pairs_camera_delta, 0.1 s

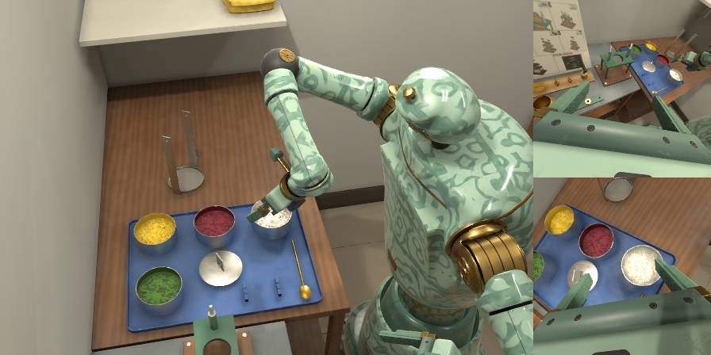R 3 63 1314, -45 33 83, 62 -55 56, 110. L 171 301 840, -72 10 69, 45 -69 57, 110. Base. Camera 1112, -2 -71 -70

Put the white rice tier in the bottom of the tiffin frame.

R: position x=-1 y=+3 z=+2 rotation rx=+0.0 ry=+0.2 rz=-0.3 | L: position x=+0 y=+0 z=+0
